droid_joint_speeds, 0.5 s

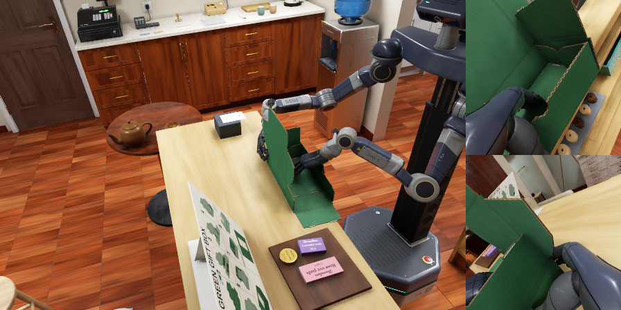R joints 47 51 -52 54 105 -72 2, 593 -203 66, -20 91 -36, 98 16 -13, 96, tips 15 -9 123, 20 99 126, 4 107 125, -12 107 122, -27 104 103. L joints 8 42 -52 87 24 -73 15, 529 -50 13, 5 -3 -100, -82 57 -6, 96, tips 16 8 123, 21 -106 124, 4 -106 125, -13 -107 122, -28 -104 102. Torso joints 557. Base. Camera 1141 833 914, -26 -76 -60, -93 37 -7

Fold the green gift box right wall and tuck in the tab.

[-0.08, -0.04, -0.02, 0.02, 0.14, 0.09, 0.26, 0.14, 0.000, 0.000, 0.000, 0.000, 0.000, 0.000, 0.000, 0.000, 0.000, 0.000, 0.000, 0.000, 0.000, 0.000, 0.000, 0.00, 0.00, 0.00, 0.00, 0.00, 0.00, 0.00, 0.01, 0.000, 0.000, 0.000, 0.000, 0.000, 0.000, 0.000, -0.002, 0.001, 0.000, 0.000, 0.000, 0.000, 0.000, 0.000, -0.001, 0.000, 0.000, 0.000]
